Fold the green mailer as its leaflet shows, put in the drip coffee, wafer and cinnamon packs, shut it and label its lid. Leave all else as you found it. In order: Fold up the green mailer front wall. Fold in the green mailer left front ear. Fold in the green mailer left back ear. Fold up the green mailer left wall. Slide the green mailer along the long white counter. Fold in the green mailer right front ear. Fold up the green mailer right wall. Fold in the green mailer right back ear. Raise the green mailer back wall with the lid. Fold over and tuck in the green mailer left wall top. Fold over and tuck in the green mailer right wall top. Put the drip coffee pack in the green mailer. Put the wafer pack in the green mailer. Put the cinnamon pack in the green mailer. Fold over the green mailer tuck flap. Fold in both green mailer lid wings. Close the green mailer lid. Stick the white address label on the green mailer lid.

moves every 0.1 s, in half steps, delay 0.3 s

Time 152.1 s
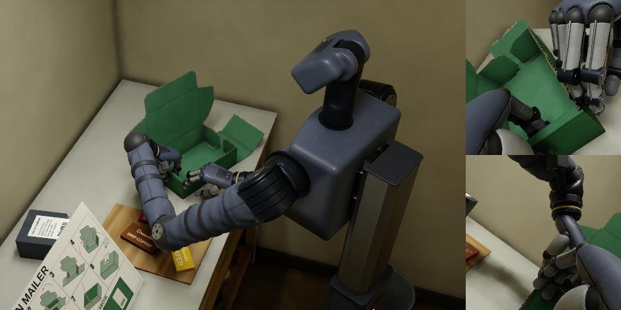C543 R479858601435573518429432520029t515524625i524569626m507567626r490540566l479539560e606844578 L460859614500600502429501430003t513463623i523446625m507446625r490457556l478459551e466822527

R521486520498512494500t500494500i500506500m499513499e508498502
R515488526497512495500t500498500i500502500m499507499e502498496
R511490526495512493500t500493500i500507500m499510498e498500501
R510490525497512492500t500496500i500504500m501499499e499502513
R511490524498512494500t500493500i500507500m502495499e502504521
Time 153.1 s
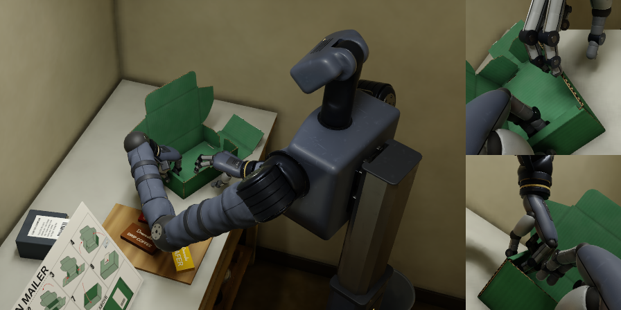C543 R488852610446580527429440537054t514513624i524581625m506583625r490540566l479539560e610844579 L460859614500600502428501430003t514463624i523446625m507446625r490457556l478459551e466822526

R513492530497510495500t500494500i500506500m500506500e498504543
R514494534495510493500t500498500i500501500m500501500e497504548
R515496540493510490500t500494500i500507500m500506500e495502557
R516498545493510490500t500498500i500501500m500501500e494498562
R517498546493510490500t500493500i500507500m500507500e495498552
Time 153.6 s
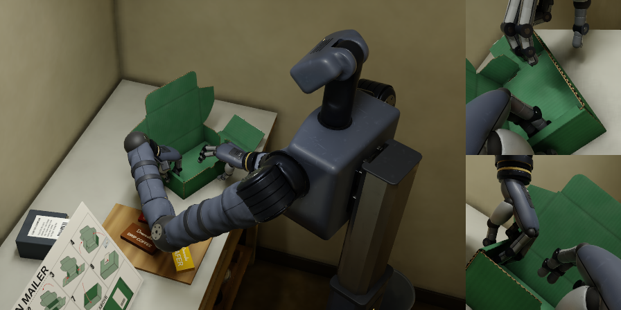C543 R492850619454584529430445546067t515506624i524588626m506588625r490540566l479539560e609845592 L460859614500600502429501430003t515464624i525446625m507446625r490457556l478459551e467822526

R517498546492510488500t500498500i500501500m500502500e493498536
R517500546492510488500t500493500i500507500m500507500e492498527
R516500548490510490500t500498500i500502500m500502500
R517500546490510490500t500493500i500507500m500507500
R517500546493508490500t500498500i500502500m500503500
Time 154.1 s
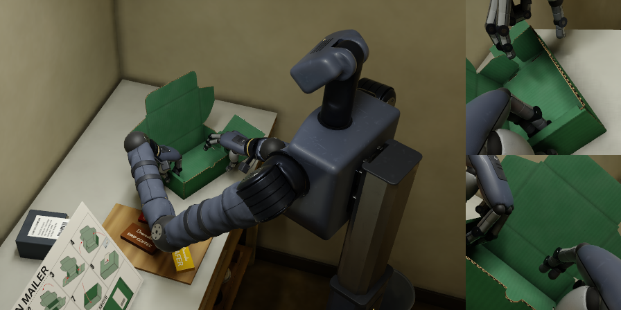C543 R498850631465590527430456556079t515500625i524594626m506594626r490540566l479539560e608845604 L460859614500600502429501430003t515464624i525446625m507446625r490457556l478459551e467822526

R516500545493508490500t500494499i500506499m500507499
R515500543493508490500t500497500i500503500m500503500
R510498536494508492500t500494499i500506499m500506500
R510500529495506493500
R505500518497504495500 Lt506465482i493521489m498515492
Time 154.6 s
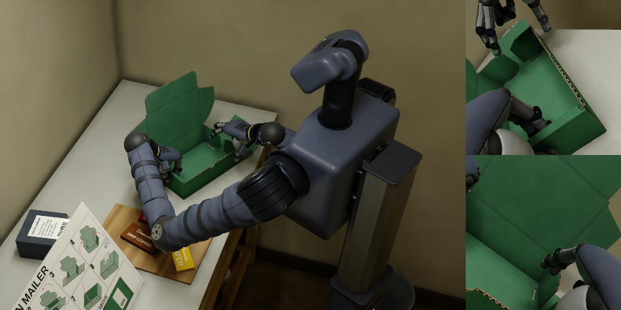C543 R503850643475594522431467564096t515491624i524603625m507602625r490540566l479539560e606844610 L460859614500600502429501430003t515464624i525446625m507446625r490457556l478459551e467822526

hold
hold
hold
hold
R500500500
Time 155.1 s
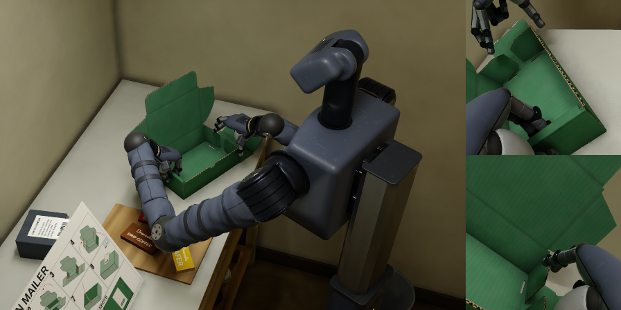C543 R504850647479596521432471567096t515488623i524604625m507606625r490540566l479539560e604844613 L460859614500600502429501430003t515464624i525446625m507446625r490457556l478459551e467822526

R503498498
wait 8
Li494522488
hold
hold
hold
hold
hold
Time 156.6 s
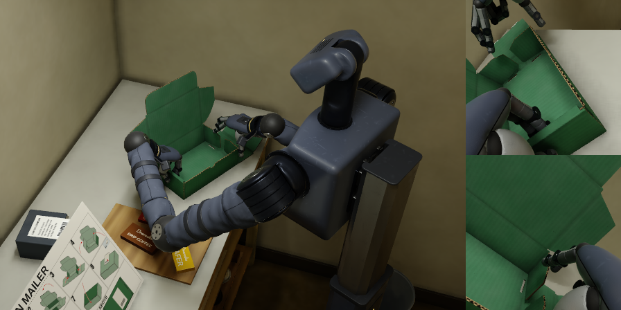C543 R505849647479596521432471567096t515488623i524604625m507606625r490540566l479539560e605844612 L460859614500600501429501430003t515464624i523446625m508446625r490457556l478459551e467822526

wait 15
Lt507464482m498514493
hold
hold
hold
hold
hold
hold
Lt507464481m496515492
hold
hold
hold
Lm500514493
hold
hold
Li495522489m495515492
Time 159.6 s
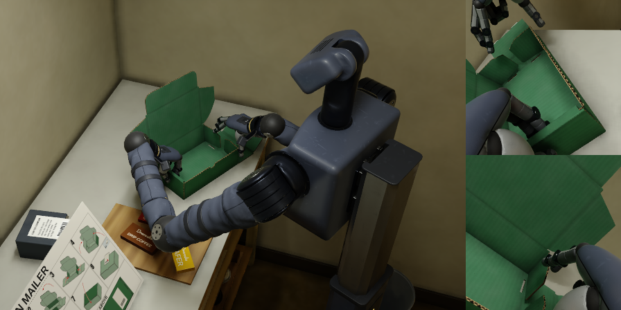C543 R505849647479596521432471567096t515488623i524604625m507606625r490540566l479539560e605844612 L460859614500600501428501430003t514463624i523446625m506445625r490457556l478459551e467822526

hold
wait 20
Lt508464481m496516492
hold
Lm498515493
Lm501512494
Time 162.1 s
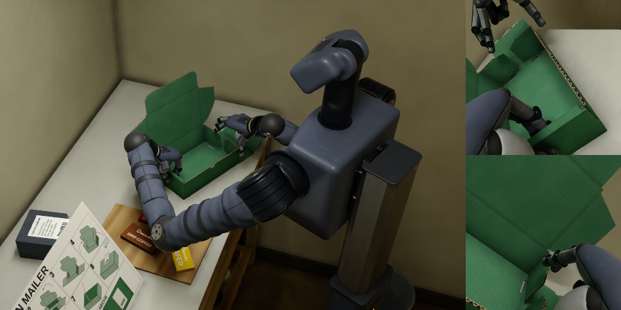C543 R505849647479596521432471567096t515488623i524604625m507606625r490540566l479539560e605844612 L460859614500600501429501430003t516464624i525446625m509446625r490457556l478459551e467822526

Lm499514493
Lm496516492
Lm499514493
hold
hold
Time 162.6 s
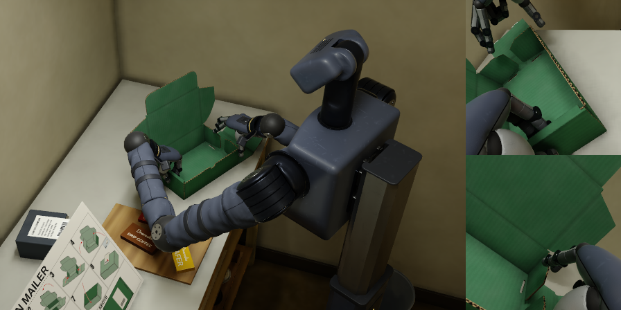C543 R505849647479596521432471567096t515488623i524604625m507606625r490540566l479539560e605844612 L460859614500600501428501430003t515464624i525446625m505446626r490457556l478459551e467822526

R492500506495506496500 Lt508464481m502512494
R483502514489516491500
R478506517487516487500e439500513
R481508515487510487500e455494526 Lm501513493
R489510512488504489500e472492529
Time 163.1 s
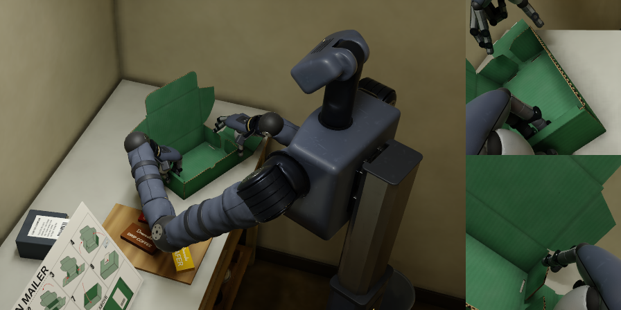C543 R504849648482596519434474570096t515488623i524604625m507606625r490540566l479539560e603844612 L460859614500600501428501430003t515464624i525446625m504446626r490457556l478459551e467822526

R493512507489502491500t501504502i500498501m500497500e482492527
R493516505490500492500t501506502e488494521
R497520502489500491500t502507502i500499500e489496512
R498522504492500491500t502510503i500498501m500497501l500500499 Lt507465482i493523488m499514493
R498518504494500495500t501507502i500498501r500500498l500501498
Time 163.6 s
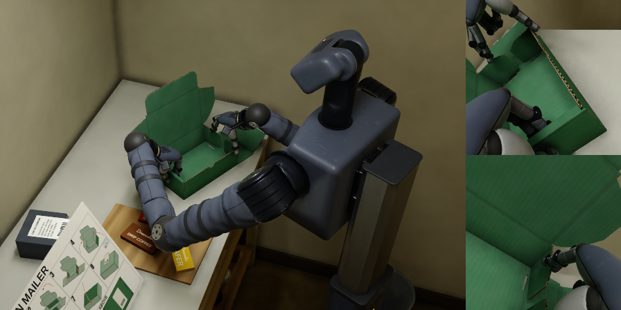C543 R501851650492599508437489577096t514486622i524603625m506604625r490540566l479539560e591842619 L460859614500600502429501430003t516463624i525446625m506445626r490457556l478459551e467822526

Rr500500497l501500497
Rr500500497l501501497
Rr500500497
Rt501504502i500502500m500499502r500500497l500501498
Rt501502501i500503499r500501498
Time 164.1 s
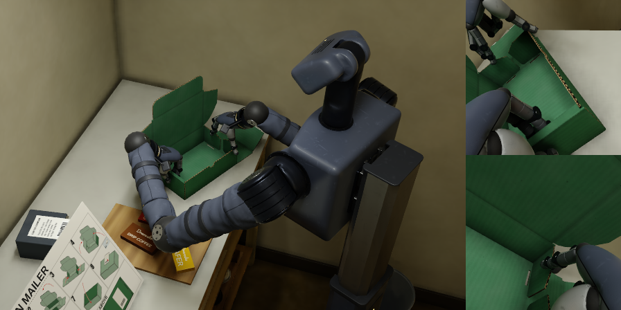C543 R501852650494600506437492577096t514489623i524599626m506603624r490540563l479539557e590842620 L460859613500600502429501430003t516463624i525445625m504445626r490457556l478459551e467822526

R498520504m500500501 L502524499494498502500t506466483m501513493
R499522503r500500501l500500501 L503538498492494506500t505467483i494523488
R499524503t501501501i500501500m500501501 L505550497492494506500t504467484i495518492m500516490
R499524503r500500502l500499502 L505560497492496503500i496517492
R498524504t501500500i500501500 L502564496t505467484m499515491
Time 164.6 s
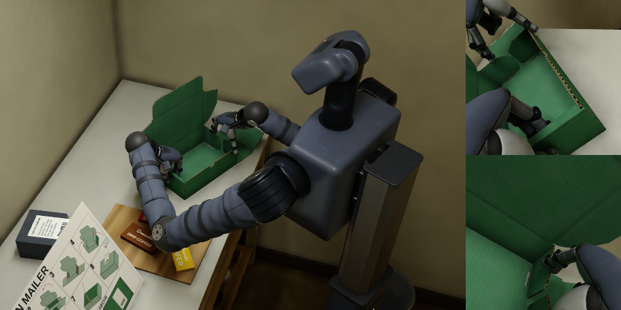C543 R501852650494600506437491577096t514489623i524602625m506603624r490541561l479540555e591842619 L460859614498600500430499428003t516464624i524446625m507446626r490457556l478459551e467822526

Rt500502500i500499500m500497501r500500502 Li495514494m502513494
R496524505t500505502i500498501m500496502r500500501 Li493510495m501511495
Rt500504501r500500499
Ri500499499m500494502r500500499 Lt505464484i496512494
Rt500501501m500494502
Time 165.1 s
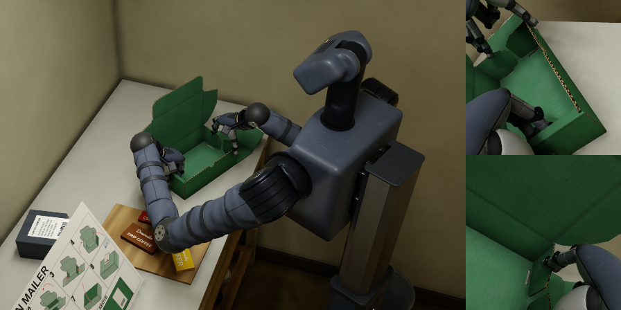C543 R501852650493600507437490577096t515492624i523600626m506605623r490541563l478539557e591842619 L461861614495600500432496427003t514467624i524450624m505450622r490457556l478459551e468823526

Rr500500501
R496514505t500501500i500502500m500495502
R498502504t500499500i500504500m500498502r500500502l501500502
R499486503t500496499i500506499m499500502r500500502 L497536492494500495500
R500472500i500505499m499501501l500500502 L496512491497500492500
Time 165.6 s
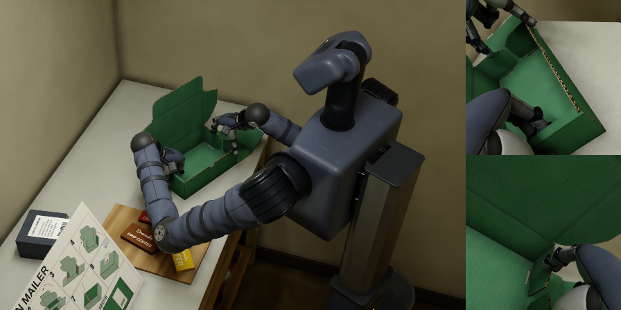C543 R502852650493600507437491577096t515491624i523599625m507606624r490541563l478539557e591842619 L461861614495600500432496427003t514467624i526450624m506450622r490457555l478459551e467823526

R499458498r500500502 L497502492499502491500
R502450496i500498501m500500499 L499502491
R505460497500494500500t500503501i500498500m500498500 L494504487
R505482504501484502500t500511503i500496502m500494501r500500498l501500499 L484504477
R505496511501476502500t500501500i500499500m500498500r500499500l501500500 L474504472500502500500
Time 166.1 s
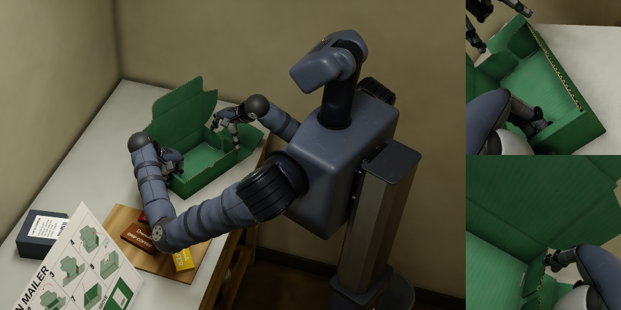C543 R502844650496600504437494577096t515488623i524605625m506606625r490541566l478539559e587841621 L461861614498600499431498428003t515467624i526449624m506448623r490457556l478459551e467823526

R506502513499472503500t500510502i500493501m500493500r500500499l500500499 L471504472
R505502511501470504500t500501499i500497500m500497499r500500501l500500501 L472504470499502498500
R505500511501470504500t500507502i500496501m500497501r499500500l500500501 L471504469499502498500
R506500513501470504500t501515502i500493501m500493500r500500497l500500498 L471504469
R506502513501470504500t500499499i500497500m500496500r500500501l500500501 L472504470499502498500t504466485
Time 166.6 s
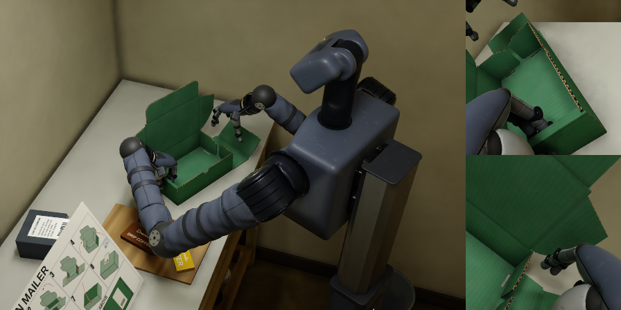C543 R504841652493600504422492562086t515497625i523597626m506599625r490540565l479539559e592840626 L455861607498600499430498429003t515467624i526449624m506448623r490457556l478459551e465822520

R506502513501470504500m500496500r500500501l500500501 L480502478t501483494i497506497m500506497
R506502513501470504500t500492498i500500499 L490500490t500501500i500499500m500500501
R505500514501470504500t500500499i500498499m500497500 L497496499t500501500i500498500m500499500
R506500515501470504500t500503500i500497500m500496500 L498494501502500499500i500499500
R507500514501472504500t500503500i500496500m500495500 L500492500t500500499i500499500m500499500
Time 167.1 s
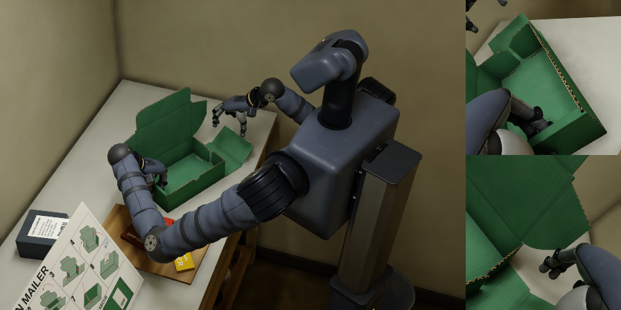C543 R505841655489599502408489537080t515498625i523594626m506593626r490540566l479539560e601836633 L449860601499600499429499430005t515468625i526448624m506448623r490457556l478459551e463821517

R508500512501472504500t500504500i500495500 L502492499t500502500i501497500m500497500
R506500513499470503500m500496500 L500486500t500504500i500491501m500491501r500500503l500501503
R506500513499470503500t500504500i500496500m500496500 L500480500501498497500t500501500i499494501m500494501r500501504
R505500514501470504500t500504500i500495500m500495500 L500464500502498496500t500505500i498489501m500489502
R505500514501470504500t500504500 L501444502503496498500t500501500i498495500m500495501r500502505l501502503
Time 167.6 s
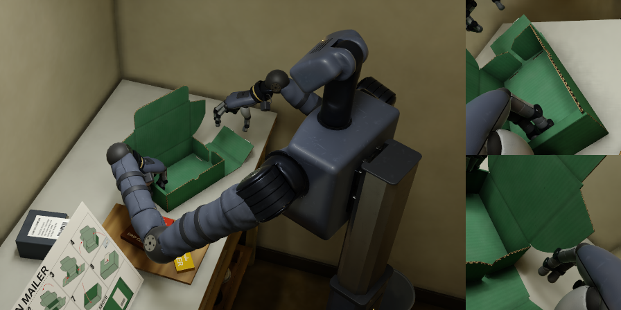C543 R507841658485599499402485510069t515503625i523587625m506587626r490540566l478539560e607831640 L449858601499600500429500430013t515471625i527443625m506443624r490457557l478459552e463820516

R506500513501470504500t500504500i500495500m500496500 L505440514504494499500t500505500i499492500m500492500r500501504l501502503
R506500513501470504500t500505500m500496500 L514456527505494504500t500499500i499498500m500498500r499500503l501501503
R506500513501470504500t500510500i500495500m500494500 L520476540506496505500t500505500i499493500m500493500r500500502
R507504514501470504500t500503500i500498500m500498499 L521492544505498507500t500501500i500498500m500498500r500500502l500500502
R509508516499470506500t501512499i500493499m500493498r500500498l500500498 L519504545506498508500t500507500i500493500m500493500
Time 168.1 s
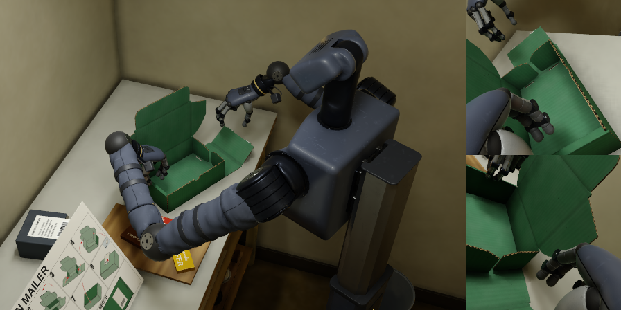C543 R508841661483598495403482485058t515508625i523581625m506581626r490540566l478539560e608827645 L450847603501600503431503427028t515475625i524432625m506432625r490459563l479461557e461819517

R511514516497470507500t500503500i500497500m500498500r500500501l501500500 L519516542506496508500t500502500i500499500m500498500r500501501
R514520517496470508500t500504500i500495500m501496501r500500501 L515532536505496507500t500507500i500493500m500493500r500501501
R517526518495470511500t500503499i500499500m500499500r500500501l500500501 L509548528503498505500t500501500i500499500m500499500
R518532519493472512500t500514497i500494499m500494498r500500498l500500498 L504556519503498505500t500507500i500493500m500494500
R519536521492472513500t500503500i500496500m500496500r500500499l500499500 L500556514t500501500i500499500m500499500
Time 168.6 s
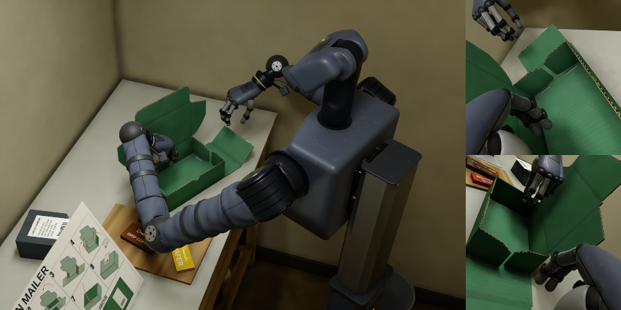C543 R510843665479597489412477458040t516519624i523574625m506575625r490540566l479539559e607824649 L455847614494600507434501425039t515480625i524426625m506426625r490459565l478462559e463819523

R518532519493474512500t499501501m500497501l500500501 L500548510504498502500t500507500i500493500m500493500
R516528516494480509500t499499501i500497500m500497501r500500501l500500501 L502540506m500495500
R510520510496486505500t500503500i500499500m500498500 L499534503
Rt501514497i499493499m500493498r500500498l500501498 L500534500
Rt500504499i500499500m500498499r500501500l501500500 L500536500
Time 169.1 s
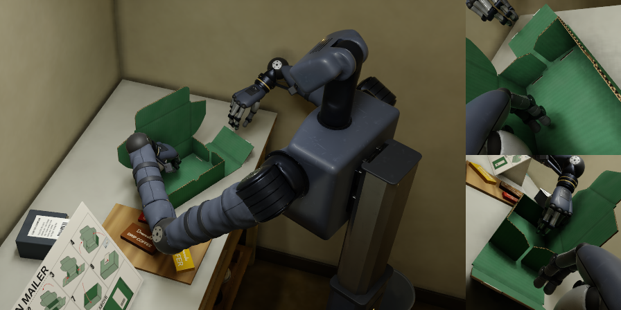C543 R515852670473593476430463439029t515525624i523568625m506569625r490540566l479539560e603823650 L456862619491599510435501424056t514488625i524417626m506417625r490460566l478462559e468824525

Rt501510497i500495499m500494498r500500498l501500498 L500536500
Rt500493502i501502501m500503501r500500501l500500501 L499532498
Rl500500501
Lt501499500
Rr500500501 L496532498
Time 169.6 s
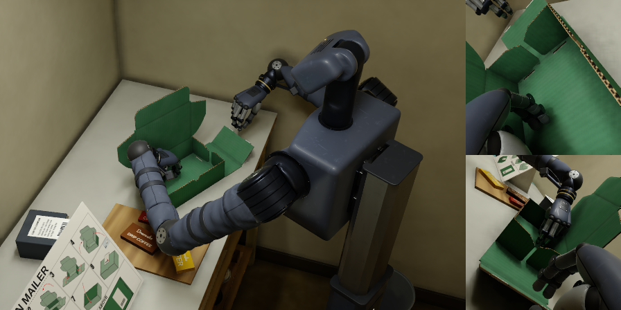C543 R516852670472593475432463437014t516535622i523564625m506563624r490540564l479539558e601823650 L456867620490599511435502424059t514491624i523417625m506416625r490460566l478462559e469824526

Lt502498500i500497501
hold
Li500496501
R495504506 Lt502497500
R494504509
